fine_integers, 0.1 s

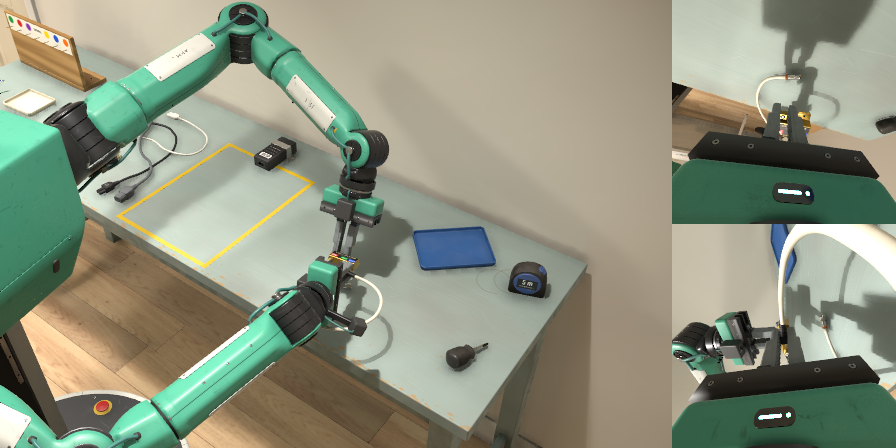R 551 367 912, -4 95 -32, 2 -32 -95, 11. L 513 429 897, -2 -42 -91, 100 3 -4, 11. Camera 991 -479 1836, -36 67 -65, 88 47 -1
55092,36743,91170,-18955,-448,193,1090,51258,42854,89657,19594,20275,-4697,1084

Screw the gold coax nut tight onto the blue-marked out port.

55035,36754,91234,-18654,4211,3526,0,51276,42833,89642,19585,20265,-4687,27
